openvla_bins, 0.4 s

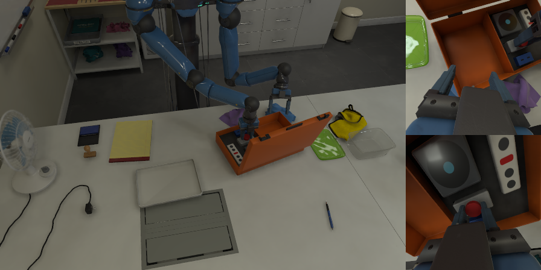R 231 6 1493, 1 68 74, -98 13 -11, 36. L 411 -128 1532, -7 97 22, -99 -10 9, 80. Base. Camera 1182, 0 -67 -74

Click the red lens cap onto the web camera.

128 131 131 128 128 128 0 128 128 128 128 128 128 217 128 128 128
